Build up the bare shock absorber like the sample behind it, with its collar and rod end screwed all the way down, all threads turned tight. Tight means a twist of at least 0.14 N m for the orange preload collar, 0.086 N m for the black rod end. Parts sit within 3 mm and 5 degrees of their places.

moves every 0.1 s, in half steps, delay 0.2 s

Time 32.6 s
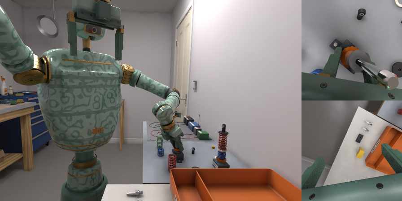C507 R466487362500600501575500566110e397451352 L536585444545589510523499403039e533526505

L499496494503612500500
L497496495503612500500
L494496495503610500500
L493496497502604501500
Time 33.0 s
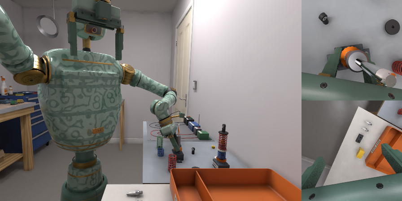C507 R466487362500600501575500566110e397451352 L536585443541588476450500413039e531522525

L493496497502596501500
L494496498500576500500
L494496498500552500515e502474510
L496496499500528500500
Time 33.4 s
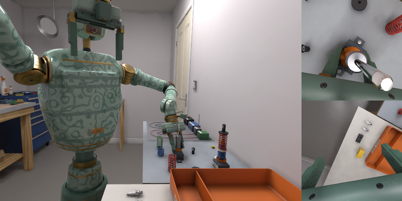C507 R466487361500600501575500566110e397451352 L536585442515588456406500467039e530514536

L499498502500510500500
L500502503500478500500
L505500504500438500500
L504498501500412500500e501538470
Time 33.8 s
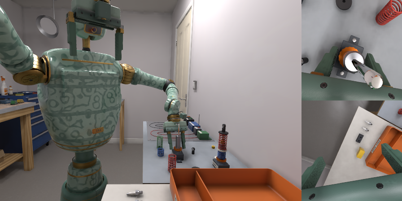C507 R466487361500600501575500566110e397450352 L535585442513588455404500473054e530512536

L504498501500398500500
L505500504498392499500
L505500504500388497500
L503500505501386498500
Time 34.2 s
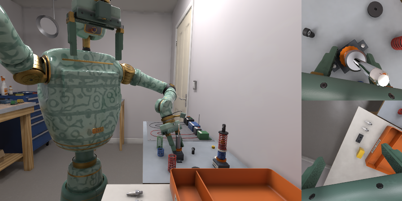C507 R466487361500600500575500566110e397450352 L536585443539589475447499415054e531521526

L501498506500386500500
L499498507500388500500e508506408
L499500504500388500500
L498500506502386501500
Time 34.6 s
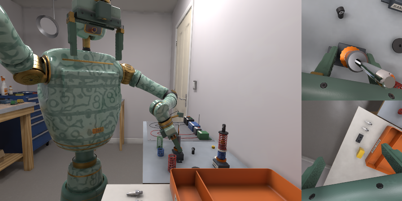C507 R466487361500600500575500566110e397450352 L536585444544589513530499404054e532527507

L496498505502386501500
L495498503500388500500
L493498502500388500500
L493498502500388500500
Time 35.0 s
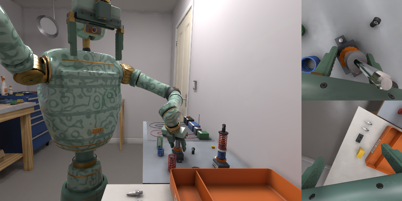C507 R466487361500600500575500566110e397450352 L536585445518588543592500460054e534520492

L493498502498388499500
L493500499497388500500e505496517
L494500498499388502500
L494500498499388502500
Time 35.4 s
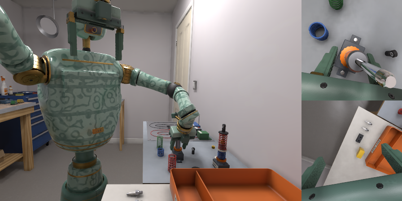C507 R466487361500600501575500566110e397450352 L534585445479588542590500544054e535516491

L497498497498388499500
L497498497498390499500
L495500496498390499500
L497500497499404502500
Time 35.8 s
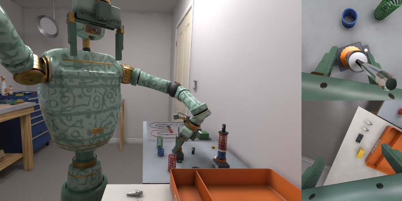C507 R466487361500600501575500566110e397450352 L534585444454588507514500599054e537515504

L500498497499436502500
L498500499500466500481
L498500499498486499500
hold
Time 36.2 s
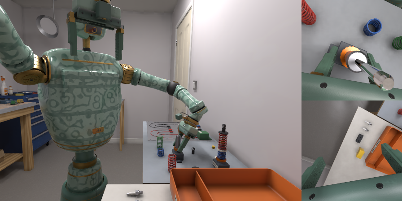C507 R466487361500600501575500566110e397450352 L534585443455588488473499596049e536514516

hold
hold
L499498502500502500495
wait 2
L499500502500540500500
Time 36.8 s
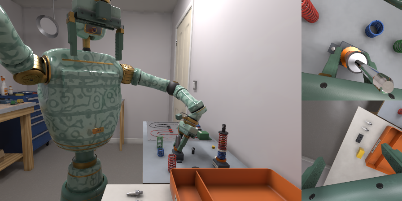C507 R466487361500600501575500566110e397450352 L534585443455588487472500596039e536514516

L499500504500582500500
L501500506500602500500
L502500504500610500500
L503500505498612499500
